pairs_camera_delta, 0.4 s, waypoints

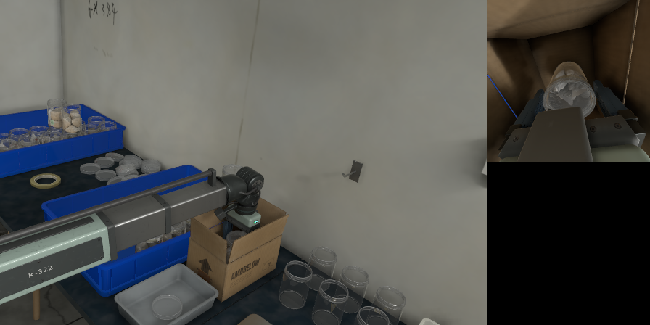R -15 249 1297, -14 90 41, 72 37 -58, 94. Camera 852, 14 -90 -41

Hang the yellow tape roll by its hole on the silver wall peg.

position x=+10 y=-119 z=-50
